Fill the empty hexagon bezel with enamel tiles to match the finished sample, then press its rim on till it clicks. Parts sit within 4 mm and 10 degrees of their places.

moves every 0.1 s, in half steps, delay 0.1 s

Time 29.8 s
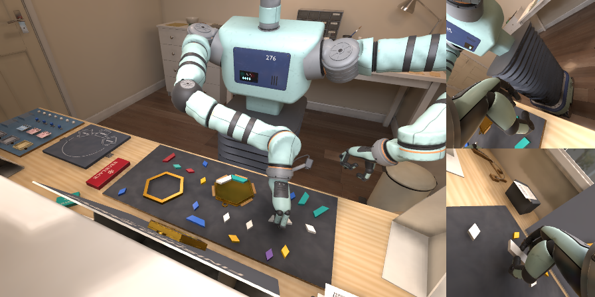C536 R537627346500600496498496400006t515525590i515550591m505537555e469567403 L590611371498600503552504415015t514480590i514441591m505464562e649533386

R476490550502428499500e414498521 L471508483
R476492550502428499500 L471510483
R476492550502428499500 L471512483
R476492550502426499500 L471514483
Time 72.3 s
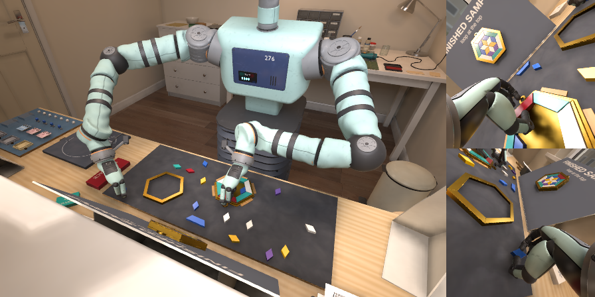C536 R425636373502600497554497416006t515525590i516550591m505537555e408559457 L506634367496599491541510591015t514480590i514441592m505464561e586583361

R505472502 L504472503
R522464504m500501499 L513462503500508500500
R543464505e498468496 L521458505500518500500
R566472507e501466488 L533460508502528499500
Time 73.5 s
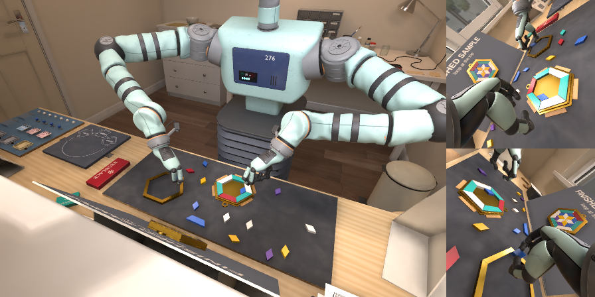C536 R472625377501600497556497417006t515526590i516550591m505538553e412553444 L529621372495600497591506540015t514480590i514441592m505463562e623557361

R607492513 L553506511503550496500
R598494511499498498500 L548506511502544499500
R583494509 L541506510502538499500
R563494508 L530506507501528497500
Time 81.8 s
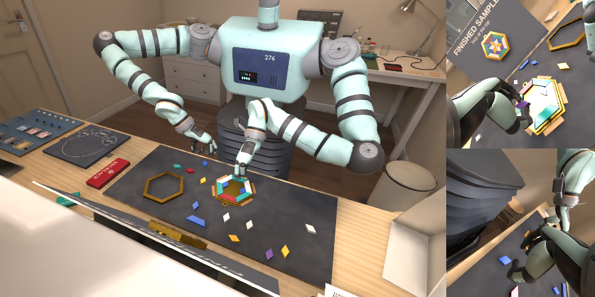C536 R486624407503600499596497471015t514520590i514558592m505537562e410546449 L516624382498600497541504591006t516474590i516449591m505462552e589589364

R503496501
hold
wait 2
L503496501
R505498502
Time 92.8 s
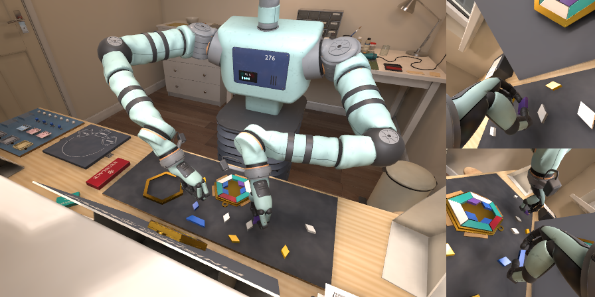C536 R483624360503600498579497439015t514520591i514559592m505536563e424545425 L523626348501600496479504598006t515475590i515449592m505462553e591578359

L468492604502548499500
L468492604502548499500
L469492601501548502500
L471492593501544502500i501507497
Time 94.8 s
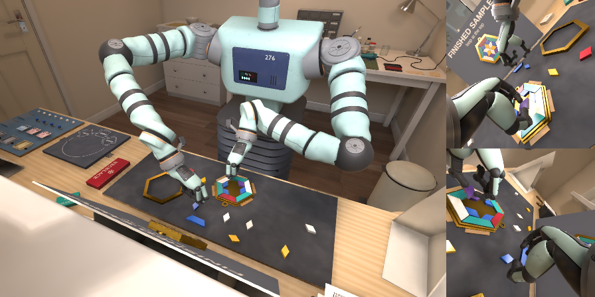C536 R483629360503600498579497439015t514520591i514559592m505536563e425549424 L510629385499600497541503591006t515475590i516450592m505462553e581587364

R501528502 L501518502
R501518502t500502500i500497500 L503510501
R502510504t500505500i500495500 L504506503
R502504504i500495500 L502502504t500495498i500505497
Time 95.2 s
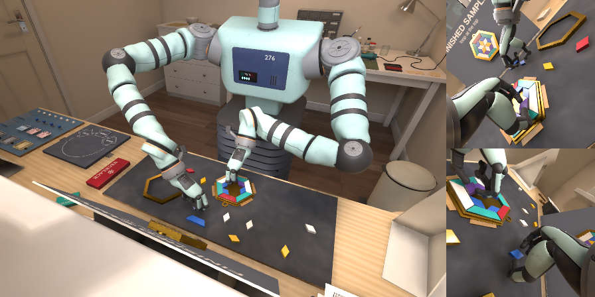C536 R483635360503600498579497439014t514521591i514557592m505536563e426553424 L511633385499600497541503591006t515475590i516450592m505462553e582589364

Ri500494500 Lt500498499i500502499
Lt500501500i500499500
Rt500502500i500496500 L501498502t500502500
Rt500498499i500498499 Lt500503500i500498500
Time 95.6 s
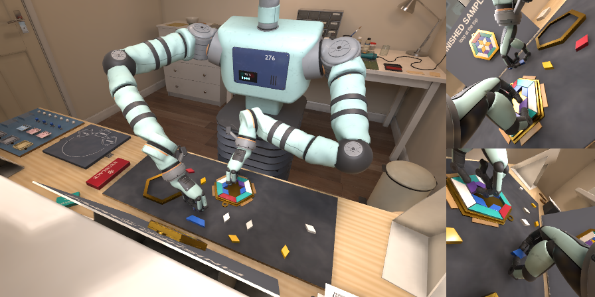C536 R483636360503600498579497439007t514525591i515552592m505536563e426554424 L511633385499600497541503591006t515475590i515449592m505462553e582589365

Rt500501498i501497498m500500499 Lt500503500i500497500
Rt500504498i501495497m500500497 Lt500504501i500497500
Rt501505498i501495497
Rt501506498i501494498m500500497 Lt500503501
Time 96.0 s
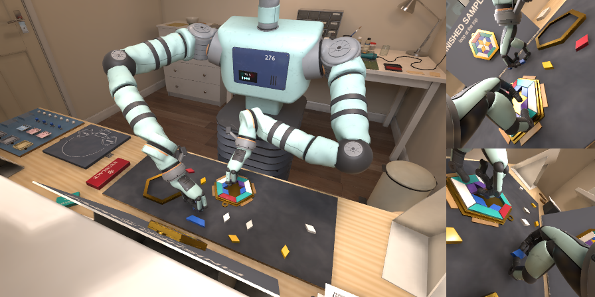C536 R483636360503600498579497439006t514525590i515550591m506537561e426554424 L510633385499600497541503591011t515478590i515446592m505462553e582589364

Rm500500497
L501498502502500499500
Rm500500497 L502500504512500496500
L502502504521500492500
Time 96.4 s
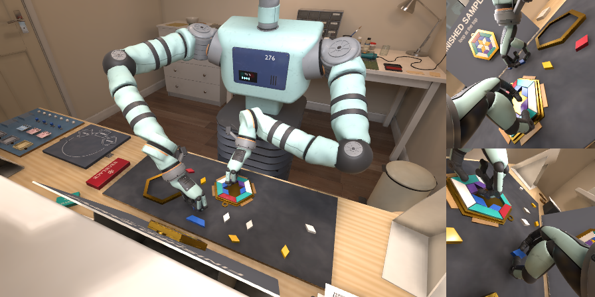C536 R483636360503600498579497439006t515525590i515550592m506537557e426554424 L510633385500600499541501591013t515479590i515446592m505462553e582588364

L503500505514500493500
Rm500500498 L504498507505500497500t499505501i499495500m500501502
Lm500501505
L502496504
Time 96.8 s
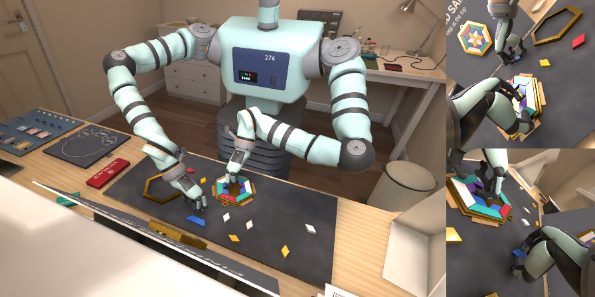C536 R483636360503600498579497439006t515525590i515550592m506537555e426554424 L511634386504600508541491591016t514481590i515443592m505463554e582587364

Ri501493497m500501498 L502496504m500500505
Lm500500505
Lt500498500
hold
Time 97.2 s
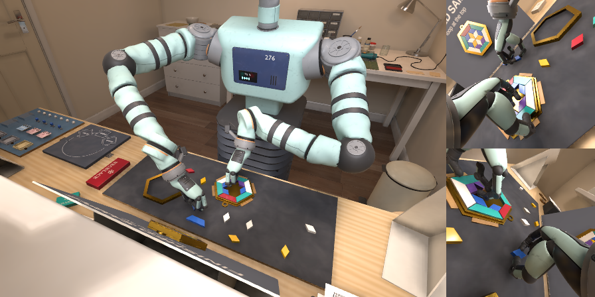C536 R483636360503600498579497439006t515525590i515550592m506538553e426554424 L511633386504600508541491591019t514484591i514441592m505463561e582587364

R503496501 L501496502t500497500
R503484501 L501486502
R504472503500502500500 L504474498
R509466504500512500500 L515464490t500499500
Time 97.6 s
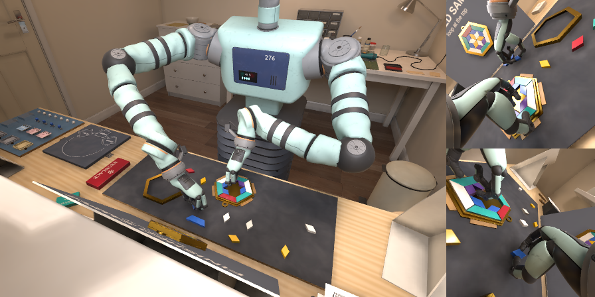C536 R483633360503600498579497438006t515525590i515550592m506538553e426551424 L511631386504600508541491591016t514481591i514441592m505463562e582586363

R517466507498522501500 L528458479498498501500
R523474511501526502500e526436476 L536466470496498502500
R528484515503528501500e503494496 L541476466
R527490513502530499500e481542516 L539480467497500499500
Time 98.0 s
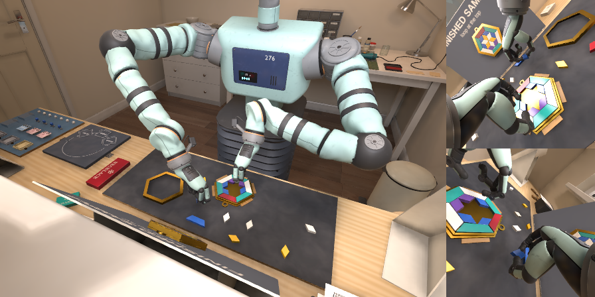C536 R487628362502600498566498425006t515525590i515550592m506538553e428541421 L519624380502600507541493591015t514480591i514441592m505463562e591581359

R526490511500536500500e482562518 L545480461496498500500
R535490516498550501500e495566507 L564484445496498502500
R544488516498562501500 L578488433495498503500e612458508
R548488516498564501500 L583494429494498501500e612450517
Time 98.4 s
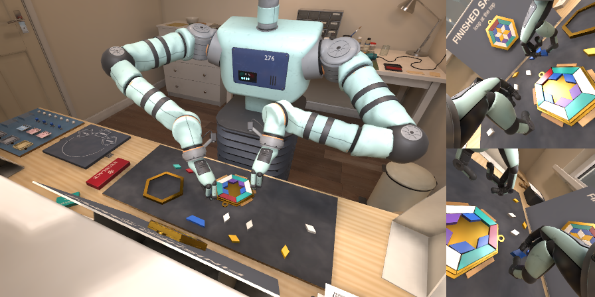C536 R494626365501600498534498406006t515525590i515550592m506538553e427554423 L532621368501600503540497592015t514480591i514441592m505463562e611573360

R549490517497564499500 L583500429494498501500
R548492520497564499500 L581502430495498503500
R546494519500560500500 L578506433495498503500
R541494519501554502500e569514456 L568506440495498503500
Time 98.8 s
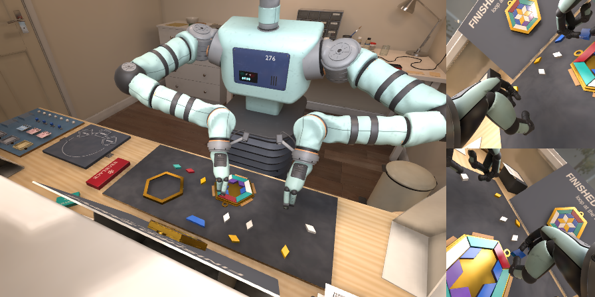C536 R505625368500600496486496401006t515525590i515550592m506538553e438562415 L550622351500600499538501592015t514480591i514441592m505463562e633562368

R535494516501544502500 L554506452496498502500
R524496512501532502500 L539504467
R513496509501520502500 L525502478497498499500
R507498505501512502500 L512498489
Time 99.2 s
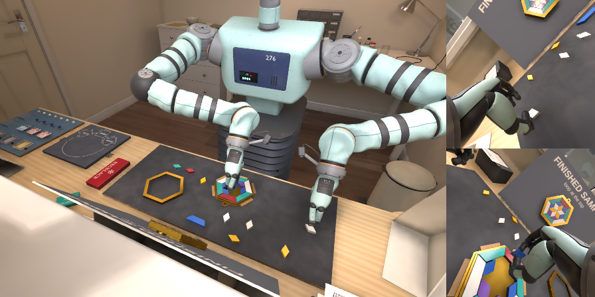C536 R510624370499600497462496408006t515525590i515550592m506538553e449563409 L560624343499600497537503593015t514480591i514441592m505463562e640556373

R503498505 L505498497498500501500
R500498504500502500500
L501496502
hold
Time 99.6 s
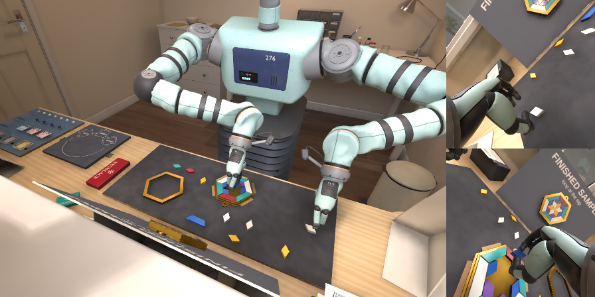C536 R511624370498600497459496409006t515525590i515550592m506538553e450563408 L561624342498600497537504593015t514480591i514441592m505463562e640556374

hold
hold
R501496502
hold
L497496504
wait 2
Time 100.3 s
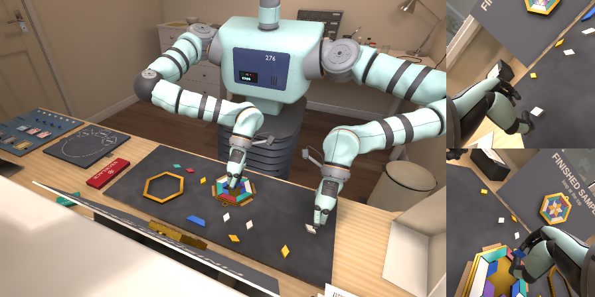C536 R511624370498600497459496409006t515525590i515550592m506538553e450563408 L561624342498600497537504593015t514480591i514441592m505463562e640556373

L498498501
hold
R499504503 L499496503
R498520505500502500500
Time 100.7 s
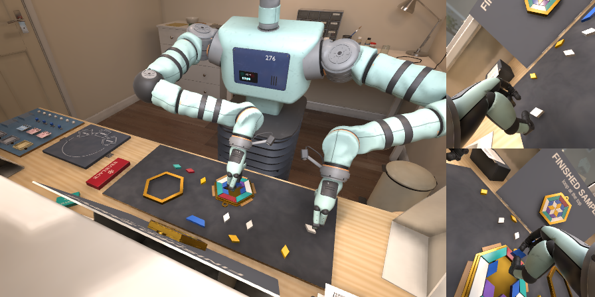C536 R511625370498600497459496409006t515525590i515550592m506538553e450563408 L560624342498600497537504593015t514480591i514441592m505463562e640556373

R498530505
R499530503
R499526503
R499516503
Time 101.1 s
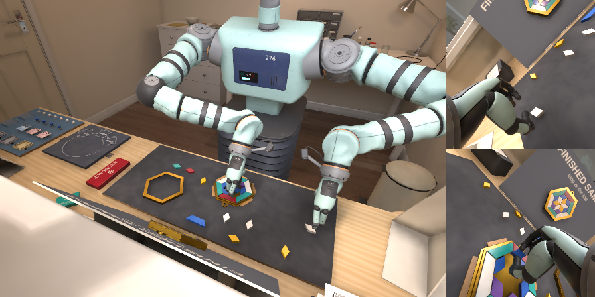C536 R511632371498600497458497409006t515525590i515550592m506538553e451568409 L560624342498600497537504593015t514480591i514441592m505463562e640556373

R499508503
R499504503
R499502503t500502499i501496498
Rt500501500i500499500
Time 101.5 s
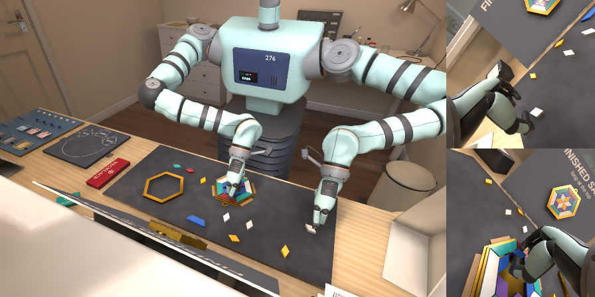C536 R511633370498600497458496409006t515525590i515550592m506538553e451569409 L560624342498600497537504593015t514480591i514441592m505463562e640556373

Rt500499500i500501500
Rt500498500i500502501
Rt500497500i500503501
Ri499504501
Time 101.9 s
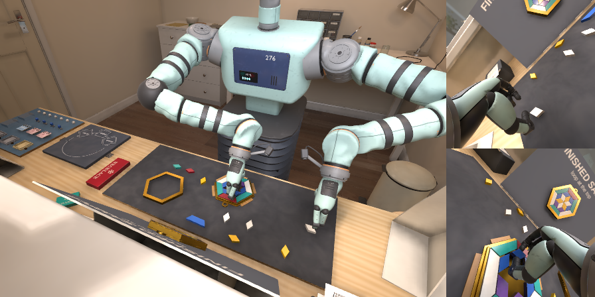C536 R511633371498600497458496409009t515523591i515551591m506538553e451569409 L560624342498600497537504593015t514480591i514441592m505463562e640556373

Rt500497500i499504501
Rt500499500i499505501
Rt500501499
Ri499504501
R498498501495502503500t500502500i499504502
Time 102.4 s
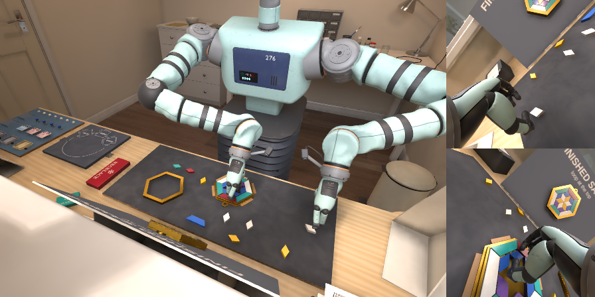C536 R511633371498600497458496409012t515521590i515554591m506538553e451569409 L560624342498600497537504593015t514480591i514441592m505463562e640556373

R498500501483502506500
R500500500479500508500
R499500498
R498498496496500502500t500497500i499507501m500499503
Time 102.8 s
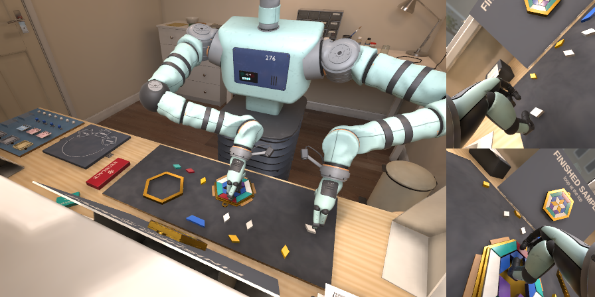C536 R511633370494599487458485410012t515523591i514556592m506538553e453571409 L560624342498600497537504593015t514480591i514441592m505463562e640556373

Rm500499506
R498496501t499498500i499506500m500499507
hold
Ri500499499m500500504
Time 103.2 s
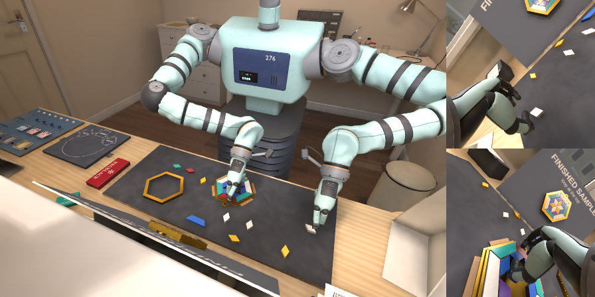C536 R510633369493599486458484410017t514520591i513562592m506536559e453571409 L560624342498600497537504593015t514480591i514441592m505463562e640556373

Ri500497499
Ri500496500
R499492503
R499480503i500499500
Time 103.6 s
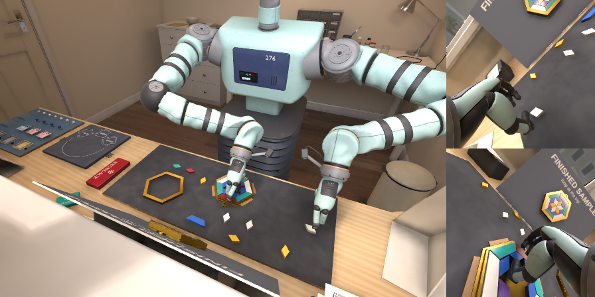C536 R510633369493599486458485410016t514520591i514560592m506536562e453571409 L560624342498600497537504593015t514480591i514441592m505463562e640556373

R500468491500496500500e496474493
R498458470502490499500
R496454444505482497500
R493460416510472497500
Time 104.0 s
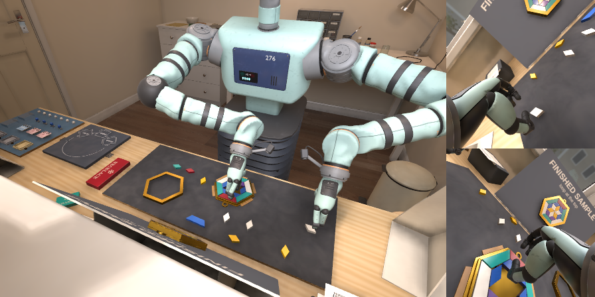C536 R510626364495599487463486408015t514520591i514559592m506536562e451564408 L560624342498600497537504593015t514480591i514441592m505463562e640556373

R492472401510466497500
R494488400509466495500e506482495
R494500413507470496500
R495504437504478498500
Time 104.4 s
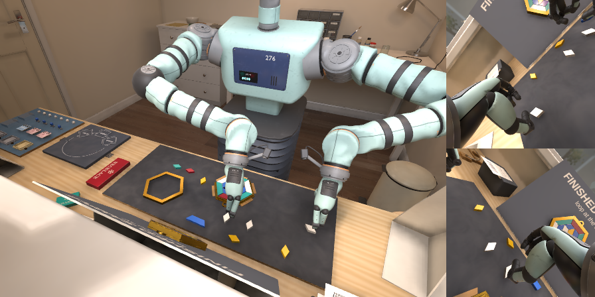C536 R509622343498600495486495401015t514520591i514559592m506536562e452559406 L560624342499600497537504593015t514480591i514441592m505463562e640556373

R495504460501486497500
R498502479499492498500
R498500492
R499500498
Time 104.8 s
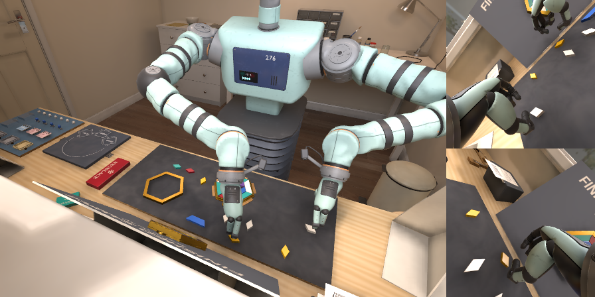C536 R509624335500600497496496400015t514520591i514559592m506536562e454560406 L560624342499600497537504593015t514480591i514441592m505463562e640556373

R498498501500500500500
hold
hold
R500514504
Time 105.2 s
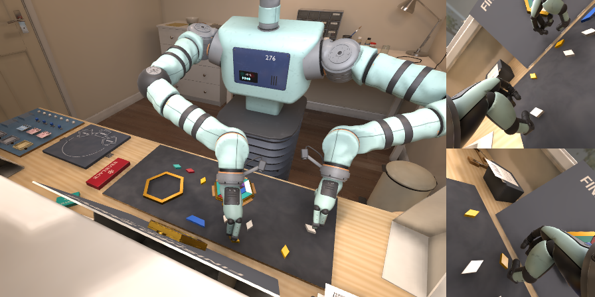C536 R509624334500600497496497400015t514520591i514559592m506536562e454560406 L560624342498600497537504593015t514480591i514441592m505463562e640556373

R500532504
R499538503499498498500
R499536503
R499528503500500500500
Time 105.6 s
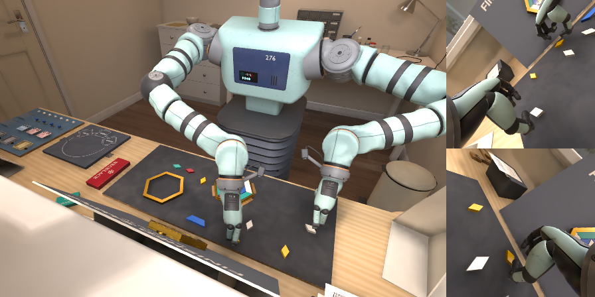C536 R509631334500600497496497400015t514520591i514559592m506536562e456566407 L560624342498600497537504593015t514480591i514441592m505463562e640556373

R499518503t501502500i501497500
R499510503t501504500i501495500
R499504503i501495500
R499500503t500503500i500495500
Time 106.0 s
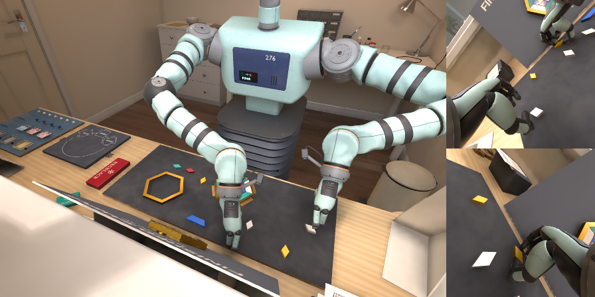C536 R509636334500600497496497400011t514523591i515556592m506536562e457568407 L560624342498600497537504593015t514480591i514441592m505463562e640556373

Rt500502500i500495500
Rt500502500
Rt500500499i500499500
Ri500498499
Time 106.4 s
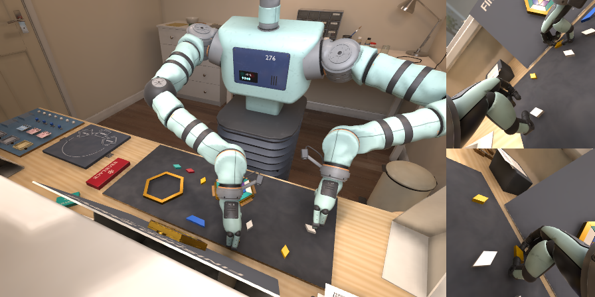C536 R509636334500600497496497400007t514525591i515551592m506536562e457568407 L560624342498600497537504593015t514480591i514441592m505463562e640556373

Rt500503498i501496497m500500498
Rt500505498i501494497m500500497
Ri501495498
R499494503t501505498i501494498m500500497
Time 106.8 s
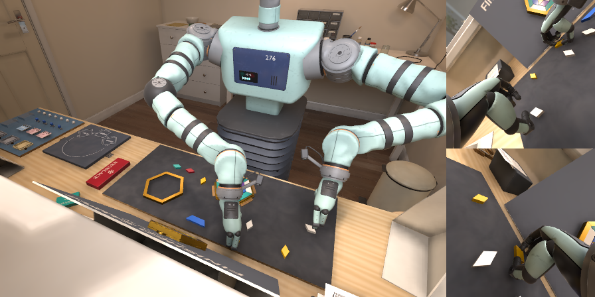C536 R509636334500600497496497400006t514525590i515550591m506536560e457568407 L560624342498600497537504593015t514480591i514441592m505463562e640556373

R499484503
R501472506500498500500t501506498m500500497e494480496
R503464523500492500500e479474499
R504464543500484500500e463476507
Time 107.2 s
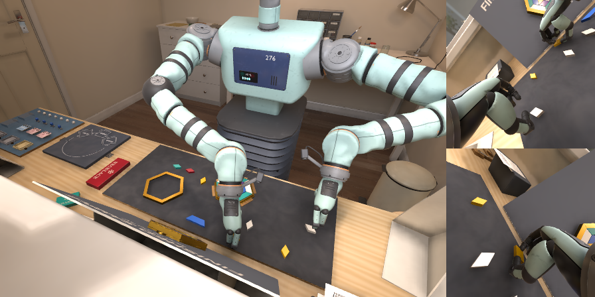C536 R509632335500600497498497400006t515525590i515550592m506536556e454564407 L560624342498600497537504593015t514480591i514441592m505463562e640556373

R506470569500472500500m500500498e451478518
R511476591500462500500e443482525
R514480607500456500500e441484530
R513486613502454499500m500501498e446486530
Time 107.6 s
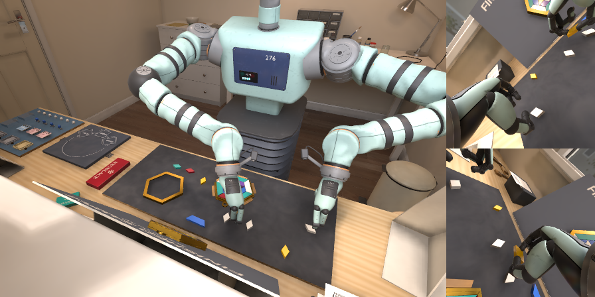C536 R511626352501600496521496402006t515525590i515550592m506536554e442560412 L560624342498600497537504593015t514480591i514441592m505463562e640556373

R512488604502458499500
R511492591502464499500
R509492570503472501500
R507494548503480501500
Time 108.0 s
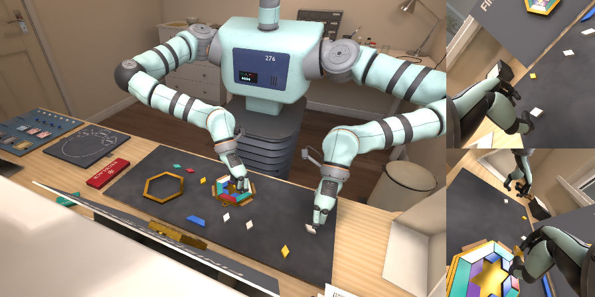C536 R514624373502600496549495413006t515525590i515550592m506537553e434558417 L560624342498600497537504593015t514480591i514441592m505463562e640556373

R504496529502488499500
R500496518502494499500
hold
R500498504502498499500
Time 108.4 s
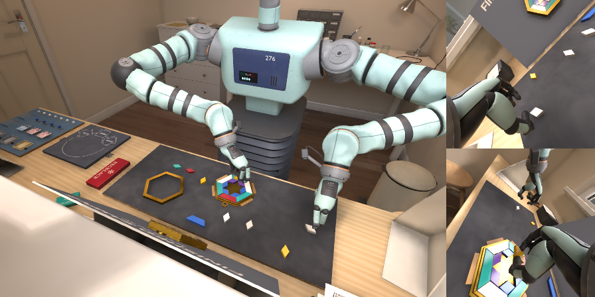C536 R514624378502600497556496417006t515525590i515550592m506537553e432558418 L560624342498600497537504593015t514480591i514441592m505463562e640556373

hold
hold
R499514503497502513500 L499514503
R501530502495502525500 L499532503
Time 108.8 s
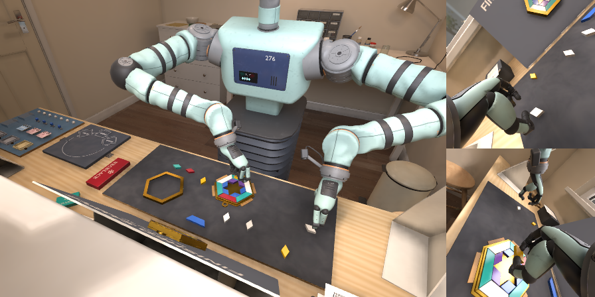C536 R514624378501600497556497417006t515525590i515550592m506537553e434558417 L560624342498600497537504593015t514480591i514441592m505463562e640557373

R502532499493500530500 L499538503
R501526502495500530500 L501536502
R502518504498502519500 L499528503499500498500e491518496
R501510502 L500518504t500498500i500503500
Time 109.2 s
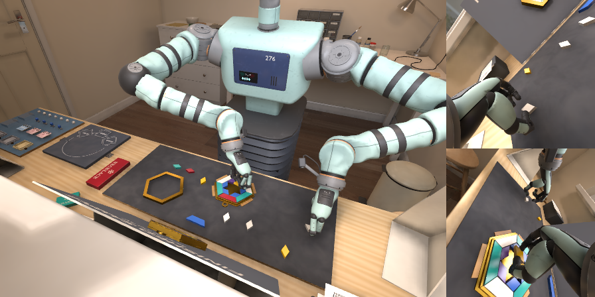C536 R514632378480598494555506417006t515525590i515550592m506537553e441560412 L561633342499600497537503593015t514480591i514441592m505463562e639562373

R502504504498500501500 L497508504t501496500i501506500
R506500504 L499504503
Lt501497500i501506500
R504498503501500497500 Lt500498500i500505500
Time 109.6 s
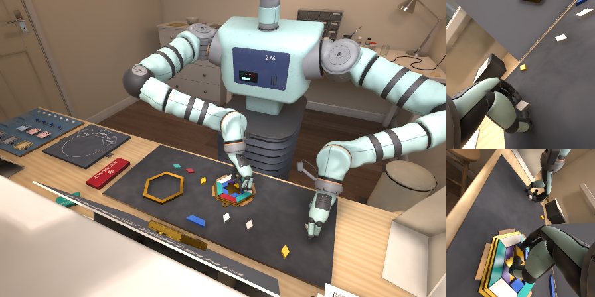C536 R515633378479597493555506417006t515525590i515550591m506537553e443561412 L560636342499600497537503593010t515477591i515446592m505463562e638563373

R501500502501500488500 Lt500498500
R496500502503500479500 L498498501i500501500
R496500502502498474500 Lt500500499i501502499
R496502502501498475500t500504499i501495498e469512527 Lt500497498i501505497m500500498
